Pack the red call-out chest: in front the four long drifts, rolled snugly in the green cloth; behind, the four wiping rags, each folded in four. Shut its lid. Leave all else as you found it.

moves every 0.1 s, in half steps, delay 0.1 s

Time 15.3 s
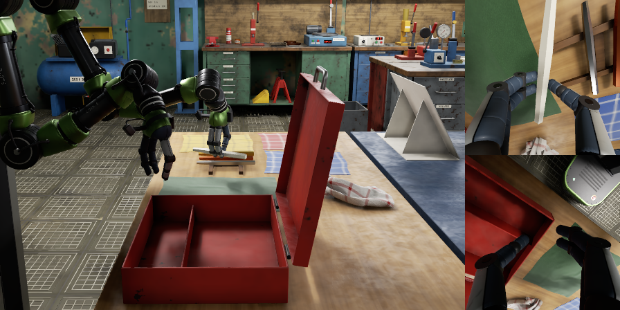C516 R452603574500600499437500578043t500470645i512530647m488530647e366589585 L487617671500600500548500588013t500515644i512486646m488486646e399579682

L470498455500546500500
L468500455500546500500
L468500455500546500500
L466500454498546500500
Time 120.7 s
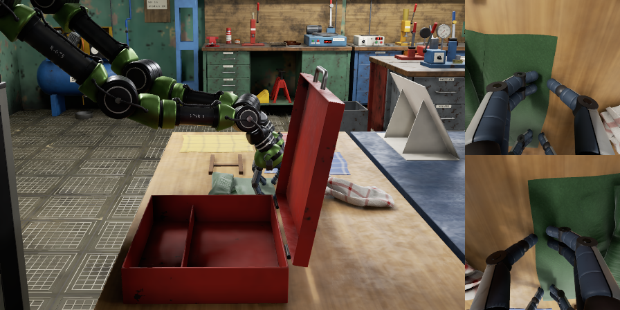C516 R524635616500600500400500501012t500484645i512513646m488514646e423560598 L526635654500600500600500498012t500515645i512485646m488485646e426557676

R487502501t500504500i500496500m500496500 L487502501t500495500i500504500m500504500
R488502499t500504500i500496500m500496500 L487502501t500495500i500504500
R488502499t500504500i500496500m500496500 L487502501t500495500i500504500m500504500
R488502499t500504500i500496500m500496500 L485502500t500495500i500504500m500504500
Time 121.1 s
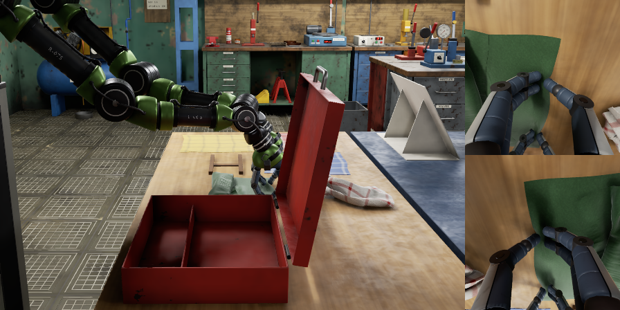C516 R523635616500600500400500501003t500489645i512509646m488509646e422562598 L524635654500600500600500498003t500510645i512490646m488489646e425559677

R487502501t500505500i500496500m500495500 L485502500t500495500i500504500m500504500
R487502501t500505500i500496500m500495500 L485502500t500495500i500504500m500504500
R488502499t500505500i500495500m500495500 L487502501t500495500i500504500m500504500
R490504499t500505500i500495500m500495500 Li500505500m500505500
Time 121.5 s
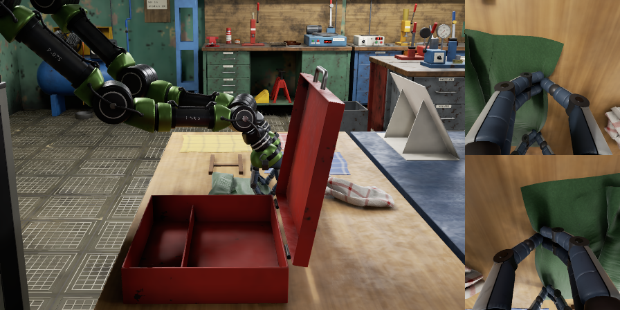C516 R521635616500600500400500501000t500493646i512505647m488505647e420564598 L523635654500600500600500498000t500505646i512494647m488493647e423561677

Rt500506500m500495500 Li500505500m500505500
Rt500514493i500490495m500489495 Lt500497499i500506499m500506499
R492506498t500527483i500479488m500479488 Lt500491496i500506497m500506497
Rt500535474i500471482m500471482 Lt500478488i500516492m500516492
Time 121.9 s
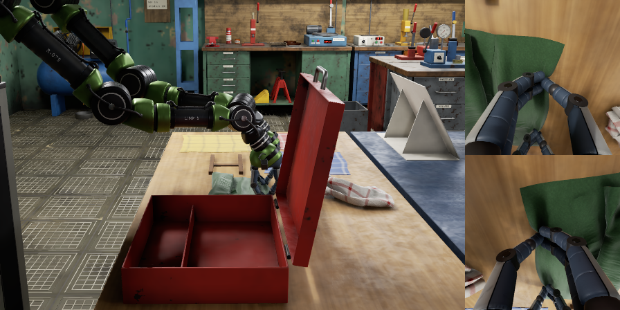C516 R521634616501600500400501501000t500494646i512503647m488503647e419564598 L522634654500600500600500498000t500506647i512495648m488494648e422562677

Rt500532477i500473484 Lt500468478i500524485m500524486
Rt500527480i500477485m500477485 Lt500465474i500527483m500527483
Rt500519486i500484489m500484489 Lt500469477m500524485
Ri500486491m500486491 Li500526484
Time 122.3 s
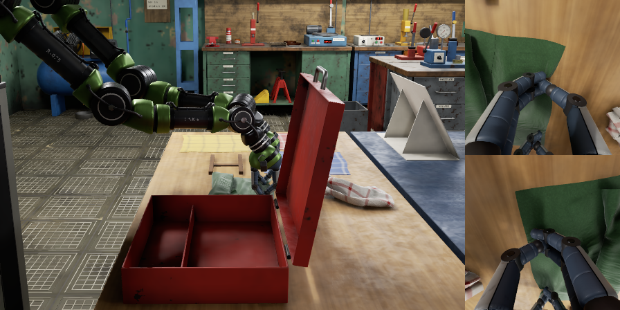C516 R520636616500600500400500501000t500509638i512491641m488491641e419565598 L522635654500600500600500498000t500495642i512501645m488502644e422562677

Lt500480485i500518489m500517490
Rt500486507i500513506m500513506 Lt500483487m500514492
hold
hold
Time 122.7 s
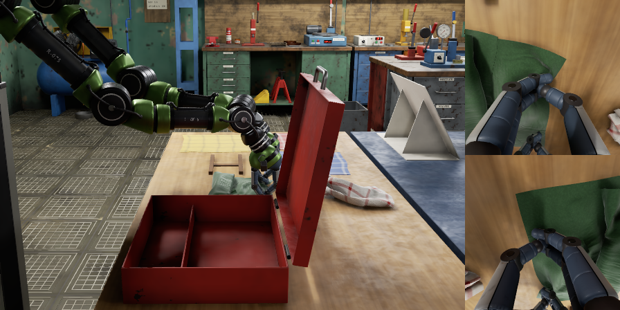C516 R520635616500600500400500501000t500506640i512494643m488494643e419565598 L522635655500600500600500498000t500490638i512507641m488506641e422562677

Rm500510504
Ri500509504
Rt500516489i500485492m500485492
Rt500520484i500481488m500481488
Rt500519486i500483489
Rm500485490
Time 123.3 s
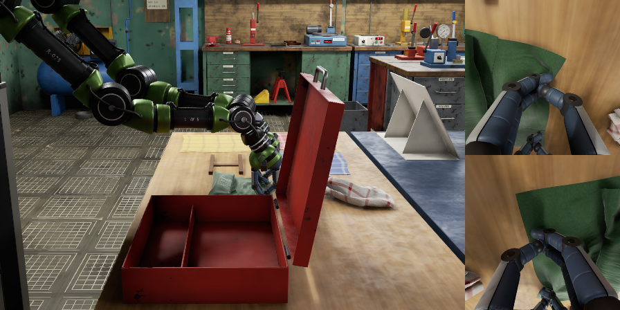C516 R520635616500600500400500501000t500509638i512491641m488491641e419565598 L522635655500600500600500498000t500490638i512507641m488506641e422562677

hold
Rt500486507i500513506m500513506
hold
Rm500512505
Rt500516488i500485491m500485491
Rt500520484i500481488m500481488
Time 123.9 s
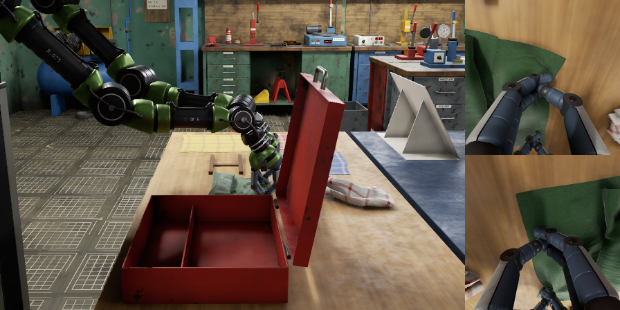C516 R520635616500600500400500501000t500506640i512495643m488495643e419565598 L522635655500600500600500498000t500490638i512507641m488506641e422562677

Rt500519485
Rt500517487i500485491
Ri500486491m500486491
Rt500516488i500488492m500488492
R498496501t500502497i500501499m500501499
Rt500480504i500518504m500521505
R498494500t500473506i500531506m500528506
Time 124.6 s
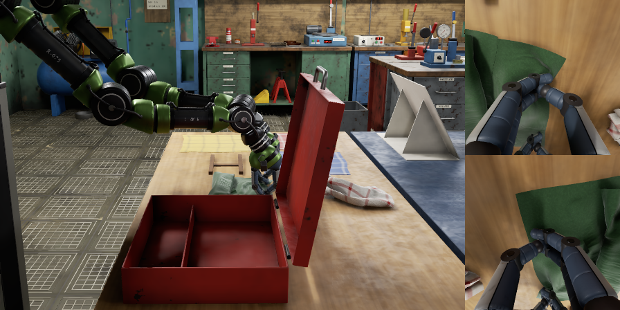C516 R520635616500600500400500501000t500508638i512492642m488491642e419565598 L522635655500600500600500498000t500490638i512507641m488506641e422562677

R498492500t500474506
R496492499t500471508i500529508
R496492499t500470508i500529509m500525509
R496492499500500502500i500527510m500526509
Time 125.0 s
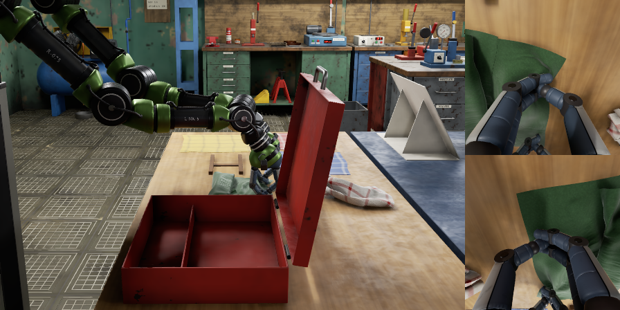C516 R521635616500600500400500501000t500503636i512496638m488495639e419565598 L522635655500600500600500498000t500490638i512507641m488506641e422562677

R498492500t500476506i500522506m500526508
R498492501m500512502
R498492501t500498501i500503500
R496494501m500503500
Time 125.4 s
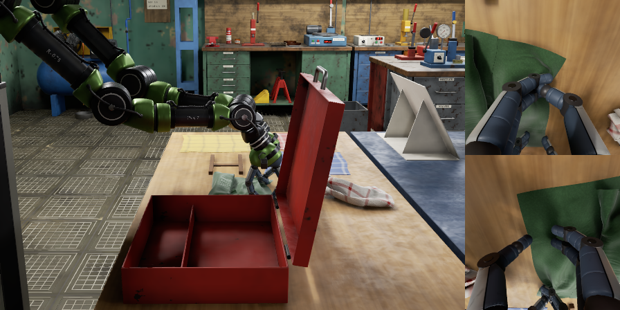C516 R520634616499600500400499501031t500475644i512524648m488522648e419564598 L522635655500600500600500498000t500490638i512507641m488506641e422562677

R496494501501500502500i500500499m500501499
hold
R496496499
R496498499500500500500
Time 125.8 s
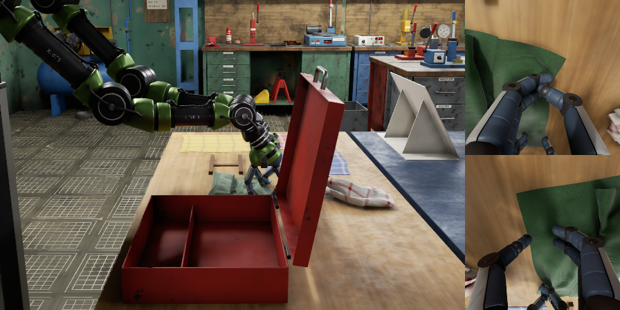C516 R520633616498600500400498501033t500474645i512524647m488524647e419564598 L522635655500600500600500498000t500490638i512507641m488506641e422562677

hold
hold
Rt500501501
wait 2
R498500500
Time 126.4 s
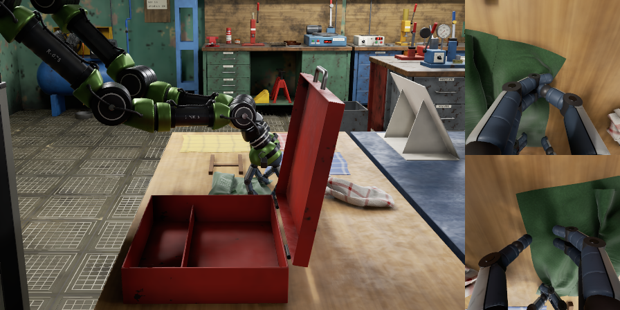C516 R520633616498600500400498501032t500475645i512524647m488524647e419564598 L522635655500600500600500498000t500490638i512507641m488506641e422562677

R498502500
R498504500
R498506500
R498506500
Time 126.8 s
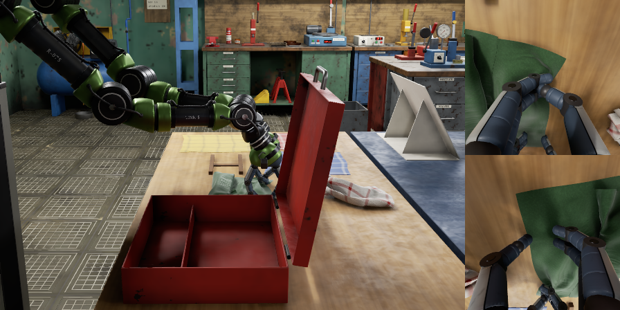C516 R520634616498600500400498501032t500475646i512524647m488524647e419564598 L522635655500600500600500498000t500490638i512507641m488506641e422562677

R496506499
R496506499
hold
R496504501
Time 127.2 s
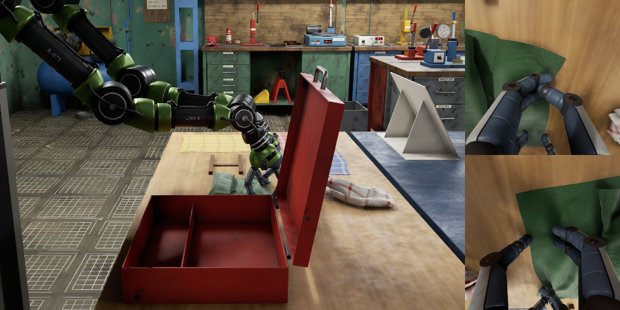C516 R520635616498600500400498501032t500475645i512524647m488524647e420564598 L522635655500600500600500498000t500490638i512507641m488506641e422562677

Rt500499500
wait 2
R494504500t500504501i500494500m500494500
R492504500
Rt500505500m500494499
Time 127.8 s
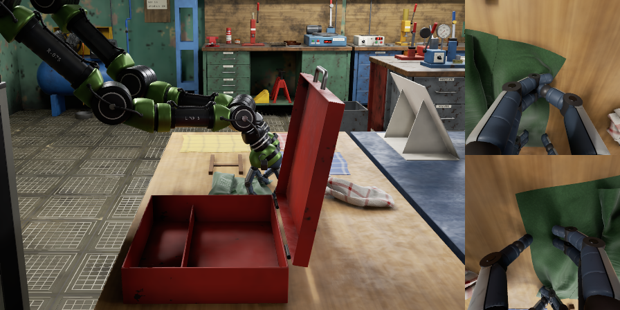C516 R520635616499600500400499501028t500477646i512522647m488522647e420564598 L522635655500600500600500498000t500490638i512507641m488506641e422562677

R488506499t500506500i500494500m500494500
R488506499t500506500i500494500m500494500
R488506499t500505500i500494500
R488506499t500505500i500494500m500494500
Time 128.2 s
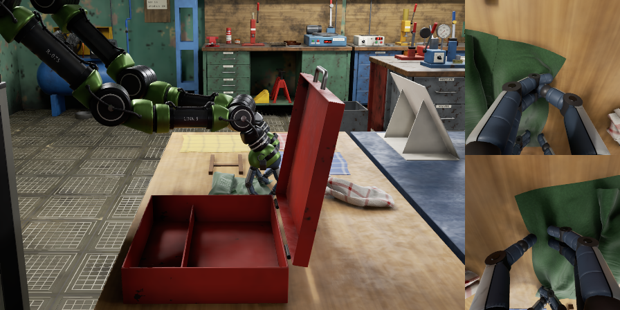C516 R519635616499600500400499501015t500483645i512515647m488515647e419565598 L522635655500600500600500498000t500490638i512507641m488506641e422562677

Rt500505500i500494500m500494500
R490506499t500505500i500494500m500494500
R490506499t500505500i500494499m500494499
R488506499t500504500i500494499m500494499
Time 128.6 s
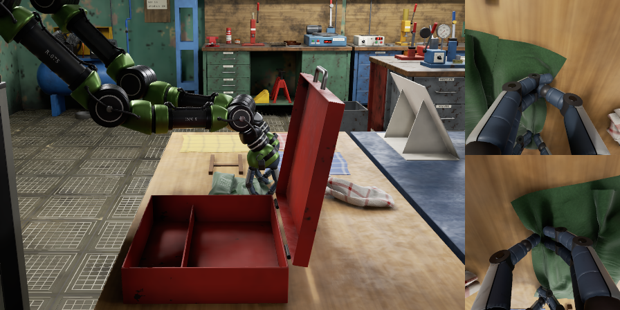C516 R519635616499600500400499501003t500489645i512509647m488509647e418566598 L522635655500600500600500498000t500490638i512507641m488506641e422562677

R488506499t500504501i500494500m500495500
R488506499t500504500m500495500
R488506499t500505500i500495500m500495500
R488506499t500502500i500497500m500498500
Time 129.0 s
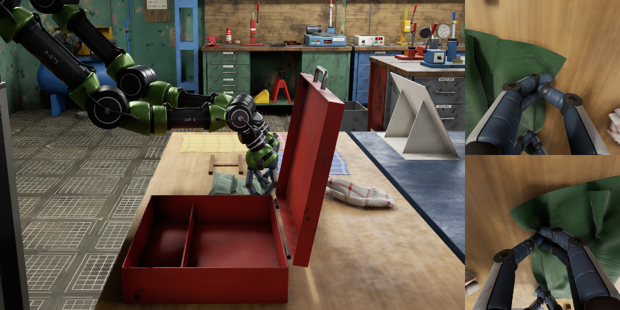C516 R518635616499600500400499501000t500492646i512504647m488504647e417567598 L522635655500600500600500498000t500490638i512507641m488506641e422562677

R490508499t500513493i500489495m500490495
R490508499t500526485i500479489m500480489
Rt500533477i500473483m500474484
hold
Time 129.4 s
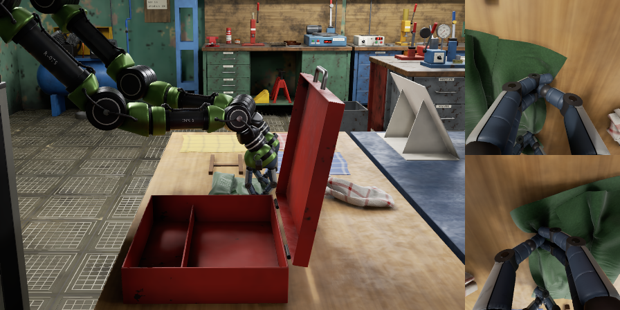C516 R517635616499600500400499501000t500496644i512501646m488501646e416567597 L522635655500600500600500498000t500490638i512507641m488506641e422562677

hold
Rt500524483i500479486
Rt500518487i500484490m500484490
Rt500516488i500486491m500486491
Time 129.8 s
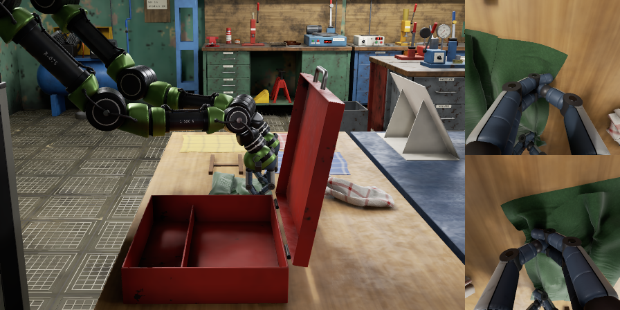C516 R516636616498600500400498501000t500507638i512492641m488492641e415568597 L522635655500600500600500498000t500490638i512507641m488506641e422562677

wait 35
R498496500t500516488
R498494500t500508494i500494496m500494496 L496494501t500491493i500507496m500506496
R498490500t500487503i500514503m500514503 L496490501t500514503i500487502m500487502
R498488501500500498500t500472507i500530505m500530505 L494488500t500529506i500473505m500473505
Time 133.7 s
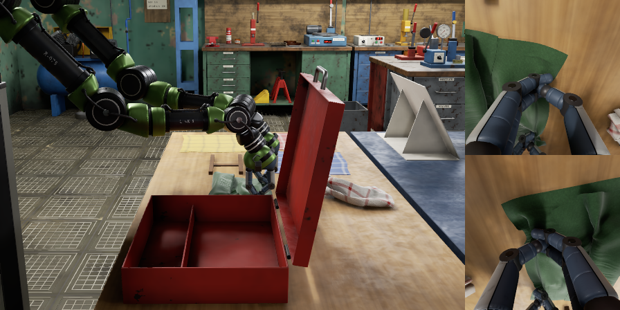C516 R516636616498600500400498501000t500507638i512492641m488493641e415568597 L522635655500600500600500498000t500490638i512506642m488506641e422562677

R498486501t500467507m500527505 L494488500t500534507m500475505
R498486501m500526506 L494486500m500476506
R500486500i500526507m500526507 L494486500t500532509i500474508m500474508
R500488500t500488502i500514502m500515502 L494488500i500481504m500481504
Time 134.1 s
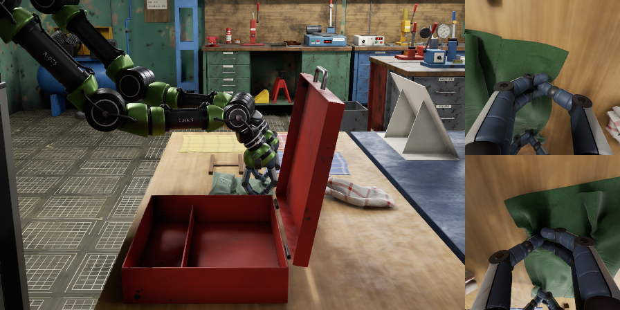C516 R516634616499600500400499501012t500484644i512513644m488513645e415568597 L522634655500600500600500498001t500510642i512492643m488492643e421563677

R500488500m500508501 L492488500i500490501
R500488500499500498500 L490490499
R500488500 L490488499m500498500
R498488500 L490488499
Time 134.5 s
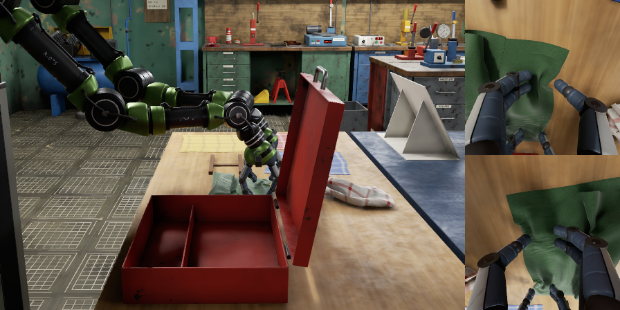C516 R517632616499600500400499501037t500472645i512526646m488526647e415568597 L521632655500600500600500498037t500528646i512474647m488474647e420564677

R500488500 L489488501
R500488500 L489488501
R500490500 L491490502
L492492500
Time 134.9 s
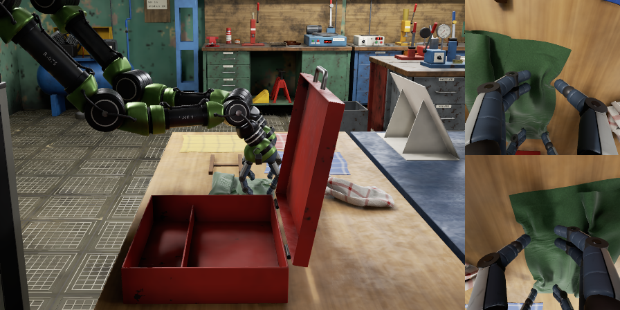C516 R517631616500600500400500501037t500472645i512527647m488527647e415568597 L519630655500600500600500498038t500528646i512473647m488473647e418566678

R498494500
R498496500
hold
hold
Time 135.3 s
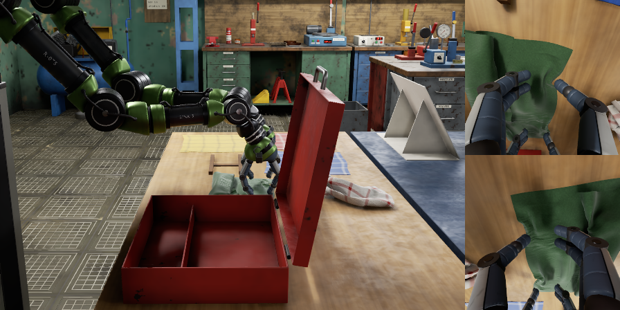C516 R517630616500600500400500501037t500472645i512527647m488527647e415568597 L519630654500600500600500498038t500528646i512473647m488473647e417567678

R501500494 L498498508
R503500486 L500500515
R507504479 L501502521
R508506475 L500506525
R508510477 L500510523
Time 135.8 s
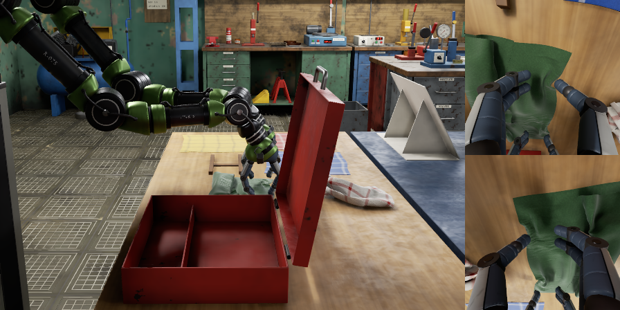C516 R518630614500600500400500501037t500472645i512527647m488527647e416568597 L519630656500600500600500498038t500528646i512473647m488473647e418567679

R507512481 L499514518
R503516488 L499518512
R501520494 L499520506
R499520498 L498520501
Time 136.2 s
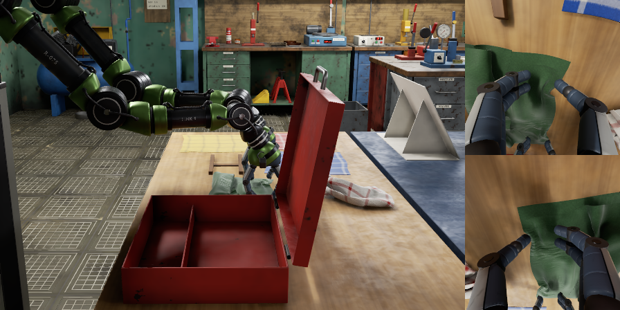C516 R520632611500600500400500501037t500472645i512527647m488527647e417567596 L519632659500600500600500498038t500528646i512473647m488473647e418567680

R498516500 L498516500
R498510500 L498510500
hold
hold
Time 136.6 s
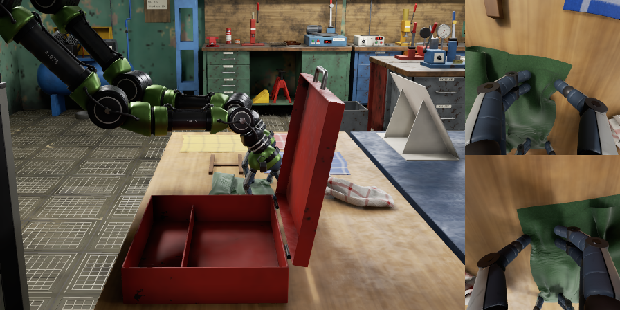C516 R520635611500600500400500501037t500472645i512527647m488527647e418566596 L519635660500600500600500498037t500528646i512473647m488473647e418566680

Li500499500
hold
hold
Rt500505500i500495500m500495500 Lt500495500i500505500m500505500
hold
